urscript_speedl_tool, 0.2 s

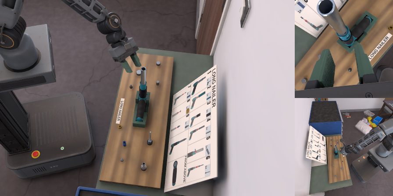R -39 900 732, 47 74 -48, -76 5 -65, 34. Camera 1132, 2 84 54, 100 -2 0

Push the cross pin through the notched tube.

speedl(in_tool([-0.042, -0.014, -0.008, -0.21, -0.51, 0.40]), a=5)
rq_move(162)
